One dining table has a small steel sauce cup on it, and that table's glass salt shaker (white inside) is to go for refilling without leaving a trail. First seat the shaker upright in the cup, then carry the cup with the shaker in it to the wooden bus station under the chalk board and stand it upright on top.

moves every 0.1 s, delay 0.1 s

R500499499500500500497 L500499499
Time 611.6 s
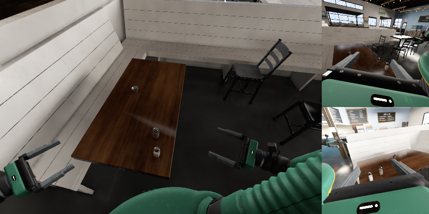C550 R559641319415517551550490586110e587559269 L412632303568518571569515429110e410560232 E485550

R495505504499500498500
R486515511496500494495
R478523517494499490500
R472530520492499488494
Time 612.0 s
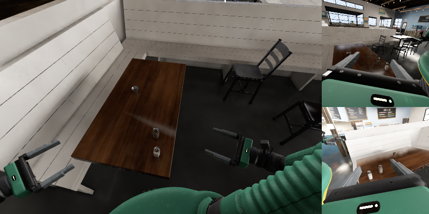C550 R554647324417525549548491587102e584559272 L412632303568519571569515429110e410560232 E485550

R469533520492500487500
R467534519491500485495
R465535516491500484500
R464535513490500484494
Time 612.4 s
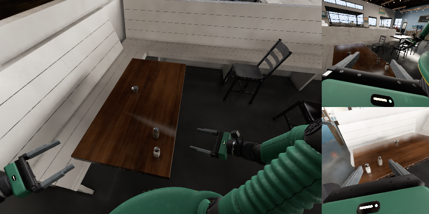C550 R540662332423547543545493589091e577557278 L412632303568519571569515429110e410560232 E485550

R463535510490500484500
R463534508490500484494
R463534504490500484500
R464533500491500484495
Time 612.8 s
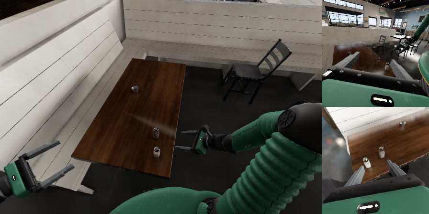C550 R524678336436569534543496590079e569558286 L412632303568519571569515429110e410560232 E485550

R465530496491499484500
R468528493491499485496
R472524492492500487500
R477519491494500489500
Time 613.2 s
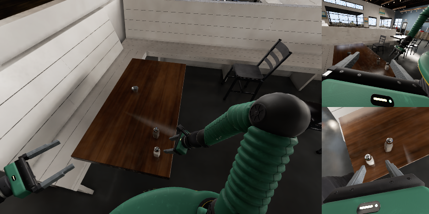C550 R510691334451584523542499591070e559561294 L412632302568518571569515429110e410560232 E485550

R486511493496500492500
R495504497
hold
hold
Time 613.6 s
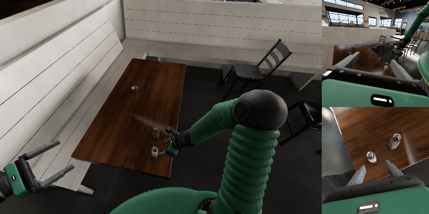C550 R506694333458588519542500591070e555562297 L412632302568518571569515429110e410560232 E485550

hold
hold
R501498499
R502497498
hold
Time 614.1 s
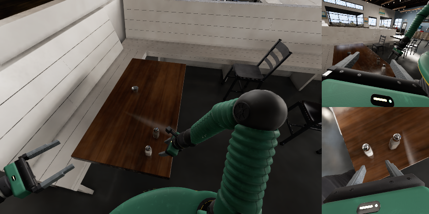C550 R506694332458588520541500591070e555561296 L412632302568518571569515429110e410560232 E485550

hold
R499499500500499500500
R489499500499495500500
R479498502500490500500
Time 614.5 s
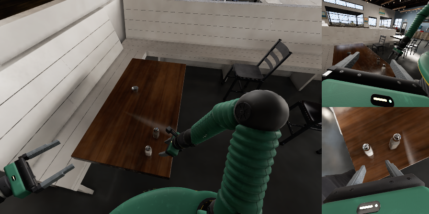C550 R505694332457589519540500592070e557562297 L412632302568518571569515429110e410560232 E485550

R469499505501487500500e486507511
R464503504500486500495e469508513
R467516503499489500500
R474528503500495500494
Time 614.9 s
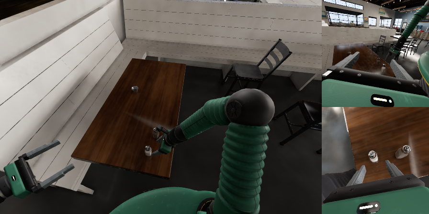C550 R492695334455589510522500597064e548567304 L412632302568518571569515429110e410560232 E485550

R482530503
R489524503
R493517503
R494511502
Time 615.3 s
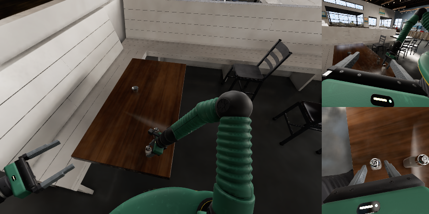C550 R484708335455589509520500598061e558584317 L412632302568519571569515429110e410559231 E485550

R496505501
hold
hold
hold
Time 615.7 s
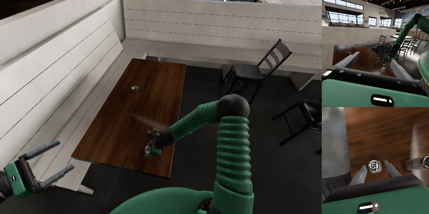C550 R483710336455589509520500598061e559587319 L412632302568518571569515429110e410560231 E485550

hold
R501499499500500500495
hold
R501498499500500500495
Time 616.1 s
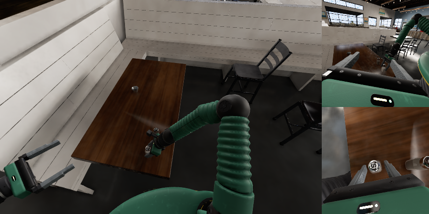C550 R482710336455589509520500598056e559587319 L412632302568518571569515429110e410560231 E485550

hold
R501499499500500501495
hold
R501499499500500500495
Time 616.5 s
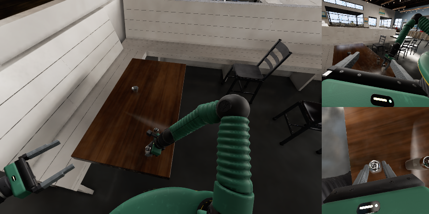C550 R483710336454588509520500598046e560587319 L412632302568518571569515429110e410560232 E485550

hold
R501498499500500500495
hold
R501499499500500500495
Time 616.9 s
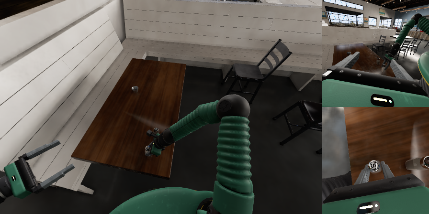C550 R483710336454589509520500598039e559587319 L412632302568518571569515429110e410560231 E485550

hold
R501498500500500500495
hold
hold
hold
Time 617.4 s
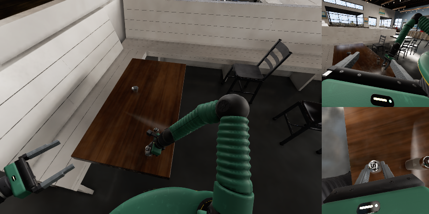C550 R483710336455589509520501598039e558586319 L412632302568518571569515429110e410560231 E485550

R501488498
R502476497501499500500
R501464497
R500456498
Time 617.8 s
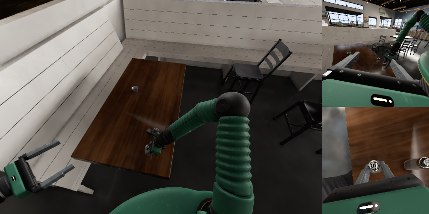C550 R483704335454589509520500598039e547573310 L412632302568518571569515429110e410560231 E485550

R499449498500500500500
R501450498
R502456499
R502464499
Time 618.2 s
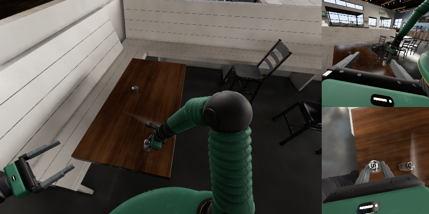C550 R483684336454588510520499598039e537558290 L412632302569518571569515429110e411560232 E485550

R502478500
hold
hold
hold
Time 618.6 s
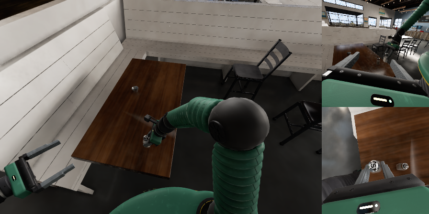C550 R483677336454589509519500598039e537555285 L412632303568518571569515429110e410560232 E485550

hold
B500497503
B500492509
B499485517
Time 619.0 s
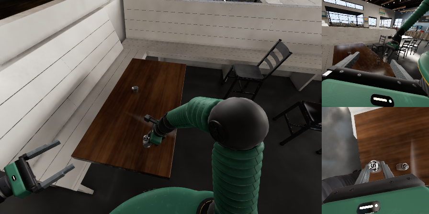C550 R483677336455589509519500598039e538555286 L412633303568518571569515429110e412559231 E485550

B499479524
B499473531
B499467538
B499462544
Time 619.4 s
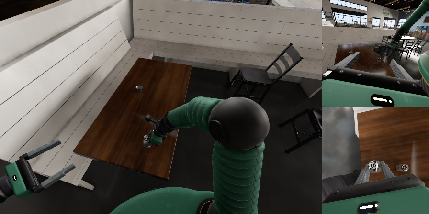C550 R484677336455589509519500598039e539555287 L413632303568518571569515429110e415559231 E485550

B500457550
B500452556
B500447561
B500443566
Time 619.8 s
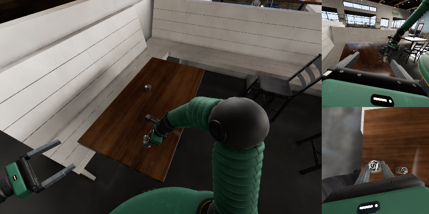C550 R484677336455589509519500598039e540555287 L413632303568518571569515429110e415559230 E485550

B500439570
B500436573
B501434576
B501432579
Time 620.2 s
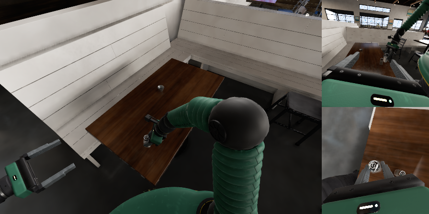C550 R484677336454589509519500598039e539556288 L413632303568518571569515429110e415559230 E485550

B501430581
B501429582
B501428582
B501429582
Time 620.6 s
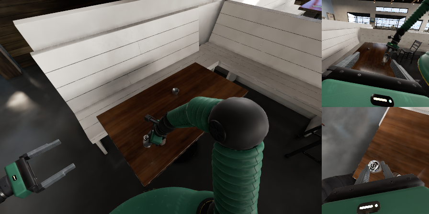C550 R483677336455589509519500598039e539556288 L412632303568518571569515429110e415559230 E485550

B502430581
B501431579
B501433577
B501435575
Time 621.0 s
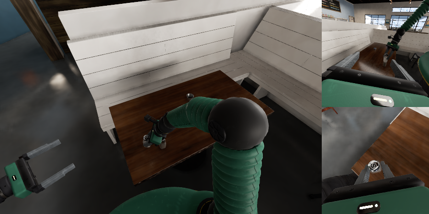C550 R483677336454589509519500598039e538556287 L412632303568518571569515429110e414560230 E485550

B501438572
B500442567
B500446562
R500498499 B500450558
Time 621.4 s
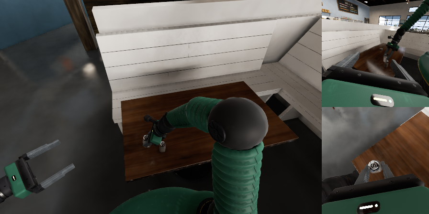C550 R482677336454588509519500598039e537556287 L411632303568518571569515429110e412560230 E485550

B500455552
B499460546
B499465540
B499471534
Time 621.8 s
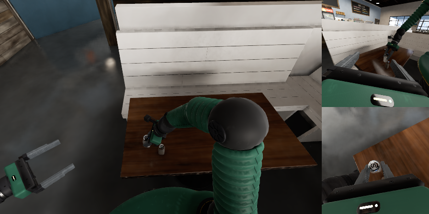C550 R482677335454588509519500598039e536555286 L411632302568519571569515429110e411560230 E485550

B499477527
B499483519
B500489512
B500495506
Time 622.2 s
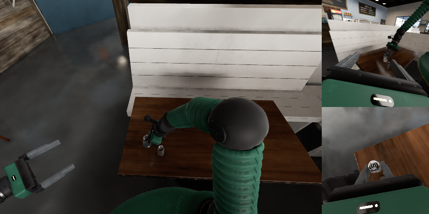C550 R482677335454588509519500598039e535555285 L411632302568519571569515429110e409560231 E485550

hold
hold
hold
hold
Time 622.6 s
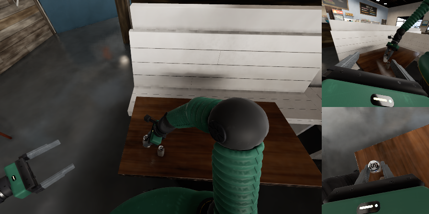C550 R483677335454589509519500598039e536555285 L412632302568518571569515429110e410560232 E485550

hold
hold
R512498504500503500500
R524498509500507500500
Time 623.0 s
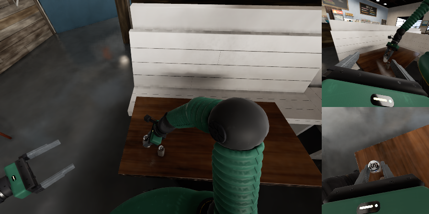C550 R483677336454589509520500598039e537555285 L412632302568518571569515429110e410560232 E485550

R535498514500510500500
R543499517500512500500
R549499520500514500500
R552499522500515500500
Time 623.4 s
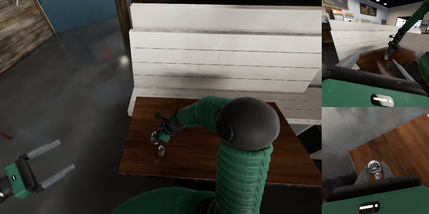C550 R498677342456588516535500594039e542554285 L412632302568518571569515429110e410560232 E485550

R553499522500516500500
R553499521500516500500
R553499521500515500500
R553499522501515500500
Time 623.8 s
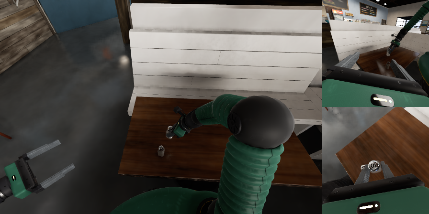C550 R521677352461588525555501583039e548555286 L412632302568518571569515429110e410560232 E485550

R553499522501516499500
R554499521500516499500
R553498521500516500500
R553498522500516500500
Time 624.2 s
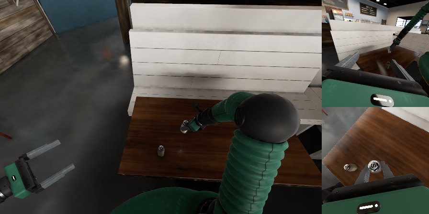C550 R543677361468588534573500568039e553557290 L412632302568518571569515429110e410560232 E485550

R553499521500515500500
R554499521501515499500
R554498521501516499500
R553498521501516500500
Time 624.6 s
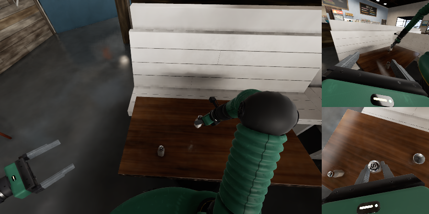C550 R565677370476589540586500550039e557561295 L412632302568518571569515429110e410560231 E485550

R552501521501516500500
R552505520500515499500
R550513519500515499500
R547521518501514500500
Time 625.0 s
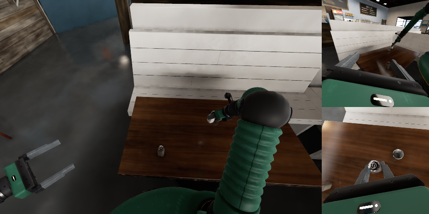C550 R588679379486589544596501529039e563568303 L412632302568518571569515429110e410560232 E485550

R544525517501513500500
R542524516501512499500
R535520514501511499500
R527515510501509499500
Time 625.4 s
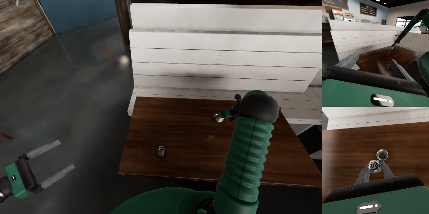C550 R606690386494589546599501511039e570580312 L412632302568519571569515429110e410560231 E485550

R515507505501505499500
R505501501
hold
hold
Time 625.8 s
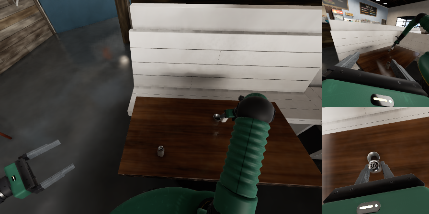C550 R612693389498589546600500505039e571583313 L412632302568519571569515429110e410560231 E485550

hold
hold
R499498499
R498497499
hold
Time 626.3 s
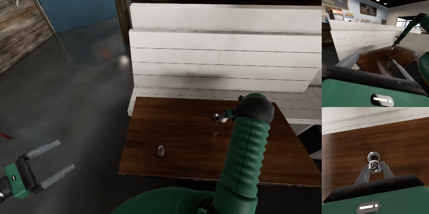C550 R611693389498589546600500505039e571583313 L412632302568519571569515429110e410560231 E485550

hold
hold
R498501510
R495503522
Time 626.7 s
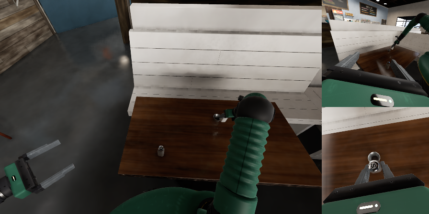C550 R611693391498589546600500505039e571584314 L412632302568518571569515429110e410560232 E485550

R494505529
R494508528501500500500
R497515518
R498521508
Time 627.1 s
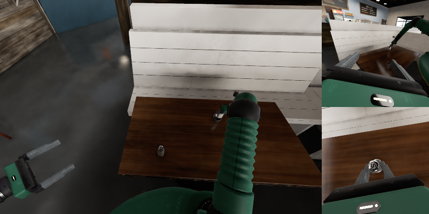C550 R609698401497589546600500505039e570594319 L412632302568519571569515429110e410560231 E485550

R499520502
R500515499
R500510498
R500507498
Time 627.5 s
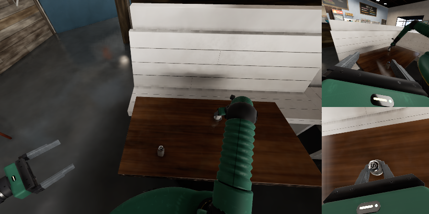C550 R609706402498588547600500505039e571599321 L412632302568519571569515429110e410560231 E485550

R500503499
hold
hold
hold
R499500499500500500540
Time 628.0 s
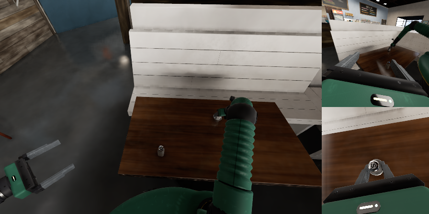C550 R609707402498588547600500505039e572599321 L412632302568518571569515429110e410560231 E485550

R499500499500500500540
R500500499500500500540
hold
hold
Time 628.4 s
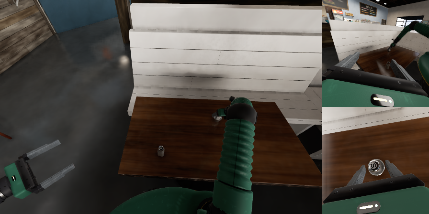C550 R609708402498588547600500505080e572599321 L412632302568518571569515429110e410560231 E485550

hold
R499500500500497501500
R499503501501492501500
R499507501502488501500
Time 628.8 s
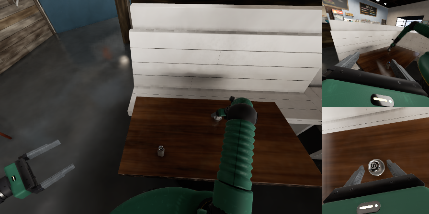C550 R608708403495588547599501510080e574601321 L412632302568518571569515429110e410560231 E485550

R500509500503485500500
R499509500504484500500
R499509500503485501500
R499508501503487501500
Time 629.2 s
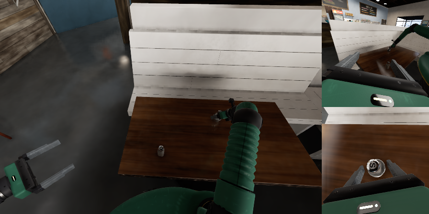C550 R608713403484586548595500532080e581608320 L412632302568518571569515429110e410560231 E485550

R499506501502489501500
R500504500502492501500
R499501499
hold
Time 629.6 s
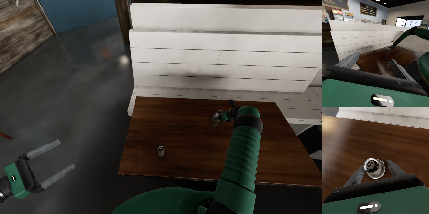C550 R607716403477585548590501543080e584613319 L412632302568519571569515429110e410560231 E485550

hold
hold
R500498499500500500495
hold
hold
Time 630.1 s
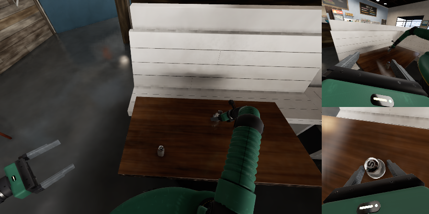C550 R607715403477585548590501543075e584613319 L412632302568519571569515429110e410560231 E485550

R500498499500500500495
hold
R500498499500500500495
hold
